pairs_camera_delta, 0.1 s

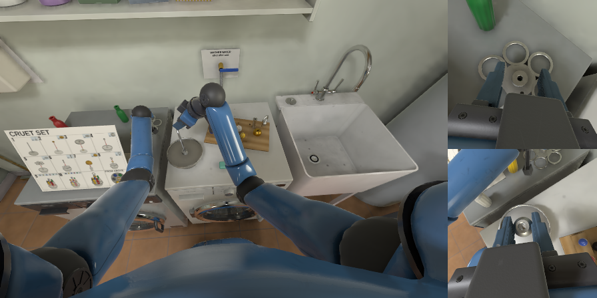R -172 -102 651, -63 23 74, 33 -79 52, 28. L -443 -168 915, -42 -9 90, 81 -48 33, 52. Base. Camera 729, 0 -56 -83

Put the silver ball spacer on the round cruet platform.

R: position x=-14 y=+6 z=-1 rotation rx=-0.8 ry=-0.4 rz=-1.5 grip=-28 | L: position x=+0 y=+0 z=+0 | base forward=+0 left=+0 turn_left=+0.0
